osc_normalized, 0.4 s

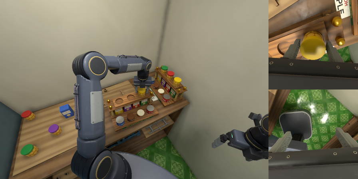R 310 -288 232, 0 0 -100, 0 -100 0, 110. L 540 180 167, 0 0 -100, 34 -94 0, 63. Base. Head 23 46. Camera 46 31 726, 63 27 -73, 39 -92 0

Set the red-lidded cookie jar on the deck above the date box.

[0.000, 0.000, 0.000, 0.000, 0.000, 0.000, -1.00, -0.003, 0.006, 0.246, 0.006, -0.010, 0.028, -0.27, 0.000, 0.000, 0.000, 0.000, 0.000]
